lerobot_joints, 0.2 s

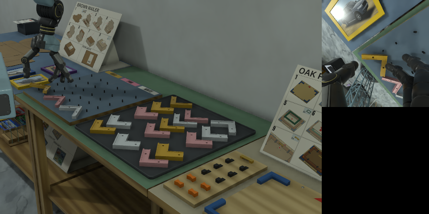R joints -65 48 -6 98 18 47 67, 332 579 80, -23 -9 -97, 92 -35 -18, 75, tips 0 -60 176, 30 81 178, 0 38 178, -30 123 159. Torso joints 562. Base. Camera 117 -1204 693, 36 85 -40, 92 -39 1
{"j1.pos": -65.4, "j2.pos": 47.7, "j3.pos": -6.0, "j4.pos": 98.4, "j5.pos": 18.5, "j6.pos": 46.9, "j7.pos": 66.9, "grip.pos": 49, "thumb_x.pos": 0.0, "thumb_y.pos": -60.2, "thumb_z.pos": 176.1, "index_x.pos": 30.3, "index_y.pos": 81.4, "index_z.pos": 177.7, "middle_x.pos": 0.0, "middle_y.pos": 38.1, "middle_z.pos": 177.9, "ring_x.pos": -30.3, "ring_y.pos": 122.7, "ring_z.pos": 158.8, "t1.pos": 561.6, "forward.pos": 0.0, "left.pos": 0.0, "turn_left.pos": 0.0}

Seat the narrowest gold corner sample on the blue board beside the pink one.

{"j1.pos": -65.3, "j2.pos": 47.6, "j3.pos": -6.0, "j4.pos": 98.5, "j5.pos": 18.4, "j6.pos": 47.0, "j7.pos": 66.9, "grip.pos": 50, "thumb_x.pos": 0.0, "thumb_y.pos": -60.9, "thumb_z.pos": 175.8, "index_x.pos": 30.3, "index_y.pos": 69.2, "index_z.pos": 178.1, "middle_x.pos": 0.0, "middle_y.pos": 38.3, "middle_z.pos": 177.8, "ring_x.pos": -30.3, "ring_y.pos": 124.7, "ring_z.pos": 157.0, "t1.pos": 561.6, "forward.pos": 0.1, "left.pos": 0.0, "turn_left.pos": 0.0}
